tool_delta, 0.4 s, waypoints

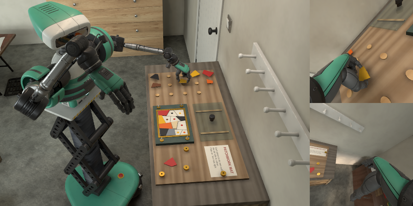R -151 680 784, 0 100 0, 88 0 -47, 96, tips 15 -12 123, 21 106 124, 4 106 125, -13 107 122, -28 104 102. L 143 1270 1660, 0 100 1, -98 0 20, 26, tips 15 -18 124, 15 -75 125, 6 -43 72, -10 -40 64, -21 -39 58. Base. Camera 1319, -2 66 75, 100 4 0

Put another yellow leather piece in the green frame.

R500500500 L571494463500500525498t500499501i500502500m500500501r500500500l500500500 B500500500
